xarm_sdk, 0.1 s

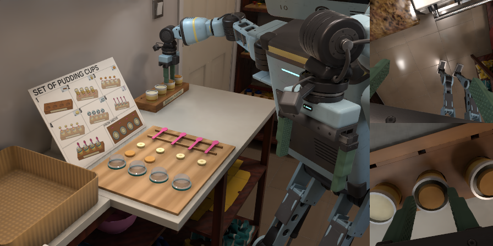R 122 -818 948, -2 0 -100, -86 -51 2, 44. L 507 362 1225, 0 0 -100, 0 -100 0, 110. Base. Camera 970 736 1560, -47 -77 -43, -86 51 2
right.set_servo_cartesian([121.9, -817.5, 948.4, 179.0, 0.4, -59.1])
right.set_gripper_position(338)
left.set_servo_cartesian([507.0, 362.0, 1224.5, -179.8, 0.1, 0.1])
left.set_gripper_position(850)
base.move(0.0, 0.0, 0.0)

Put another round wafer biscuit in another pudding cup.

right.set_servo_cartesian([123.4, -814.9, 961.4, 178.9, 0.4, -59.1])
right.set_gripper_position(392)
base.move(-0.1, 0.0, 0.0)
